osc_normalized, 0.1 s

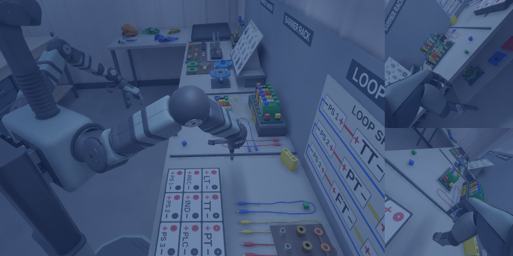R 460 -423 146, 0 0 -100, 93 36 0, 33, tips 13 8 104, 13 71 105, 5 37 62, -8 34 55. L 567 220 146, 0 0 -100, -56 83 0, 33, tips 13 -8 104, 12 -70 105, 5 -37 62, -8 -33 55. Base. Camera -193 -711 796, 65 48 -59, 55 -83 -7

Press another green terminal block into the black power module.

[0.000, 0.000, 0.000, 0.000, 0.000, 0.000, 0.18, 0.000, 0.000, 0.000, 0.000, 0.000, 0.000, 0.000, 0.000, 0.000, 0.000, 0.000, 0.000, 0.000, 0.000, 0.000, 0.000, 0.000, 0.000, 0.16, 0.000, 0.000, 0.000, 0.000, 0.000, 0.000, 0.000, 0.000, 0.000, 0.000, 0.000, 0.000, -0.016, -0.024, 0.011]
